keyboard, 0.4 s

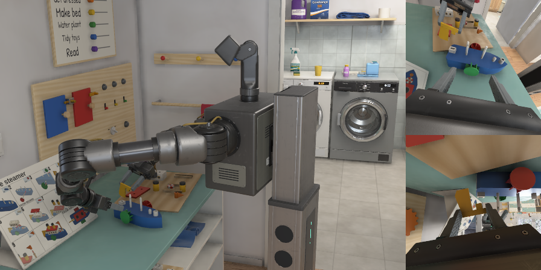R -330 687 1765, -54 52 -67, 84 21 -51, 55. L -356 689 1562, 51 54 67, 80 0 -60, 76. Base. Camera 792, -1 26 97, 100 2 0

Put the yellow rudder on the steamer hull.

R> a19 f20 s26 k8 e3 l4 x10
